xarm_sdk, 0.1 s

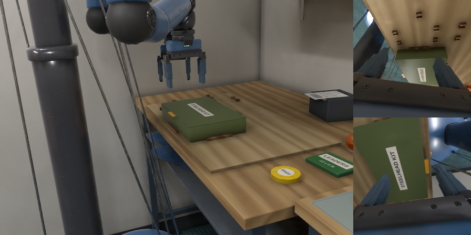R 242 -6 165, 0 0 -100, -100 -2 0, 94. L 286 255 128, -13 -39 -91, 95 -32 0, 94. Base. Camera -80 -958 376, 27 91 -31, 95 -31 -6
right.set_servo_cartesian([241.6, -6.1, 165.0, -179.8, -0.1, -89.1])
right.set_gripper_position(850)
left.set_servo_cartesian([285.8, 254.8, 127.7, 179.8, 24.2, 71.1])
left.set_gripper_position(848)
base.move(0.0, 0.0, 0.0)

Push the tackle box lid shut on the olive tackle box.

finish()
